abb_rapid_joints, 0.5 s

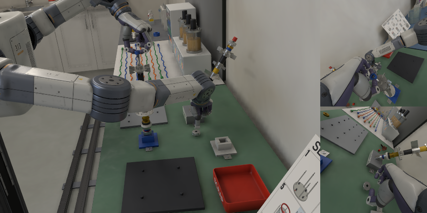R joints 75 10 -91 48 111 -52 -54, 655 23 45, 0 0 -100, 17 98 0, 20, tips 17 23 106, 17 71 107, 7 43 74, -10 40 66, -21 39 60. L joints 112 40 -93 119 83 -60 59, 475 18 325, -5 -18 -98, -86 50 -4, 8, tips 18 -31 106, 18 -62 107, 7 -44 68, -10 -41 60, -22 -40 55. Torso joints 654. Camera 491 -976 612, 3 90 -43, 99 -8 -9
T_ROB_R: MoveAbsJ [75.5,10.1,-90.7,48.3,111.4,-52.3,-54.0], vmax, fine, tool0;
T_ROB_R: g_MoveTo 19.8;
T_ROB_R: Set_thumb [16.7,22.5,106.1];
T_ROB_R: Set_index [16.8,71.1,107.4];
T_ROB_R: Set_middle [6.6,43.5,74.4];
T_ROB_R: Set_ring [-9.5,40.0,66.2];
T_ROB_R: Set_little [-21.3,38.9,59.7];
T_ROB_L: MoveAbsJ [112.0,40.0,-93.2,119.4,83.4,-59.5,59.3], vmax, fine, tool0;
T_ROB_L: g_MoveTo 7.5;
T_ROB_L: Set_thumb [17.5,-30.5,106.4];
T_ROB_L: Set_index [18.4,-61.8,107.2];
T_ROB_L: Set_middle [6.6,-44.3,68.1];
T_ROB_L: Set_ring [-9.8,-41.4,60.5];
T_ROB_L: Set_little [-21.7,-39.8,54.8];
Set_torso [653.5];

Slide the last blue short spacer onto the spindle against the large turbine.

T_ROB_R: MoveAbsJ [75.5,10.1,-90.7,48.3,111.4,-52.3,-53.9], vmax, fine, tool0;
T_ROB_R: g_MoveTo 19.4;
T_ROB_R: Set_index [16.6,71.2,107.3];
T_ROB_R: Set_middle [6.7,43.5,74.5];
T_ROB_R: Set_ring [-9.6,40.0,66.3];
T_ROB_R: Set_little [-21.0,39.0,59.2];
T_ROB_L: MoveAbsJ [109.7,40.2,-96.6,121.3,78.0,-56.5,62.0], vmax, fine, tool0;
T_ROB_L: g_MoveTo 5.3;
T_ROB_L: Set_thumb [18.0,-32.0,105.6];
T_ROB_L: Set_index [18.8,-59.1,105.8];
T_ROB_L: Set_middle [6.6,-44.3,67.8];
T_ROB_L: Set_ring [-9.9,-41.5,60.5];
T_ROB_L: Set_little [-21.5,-39.8,54.9];
Set_torso [652.6];
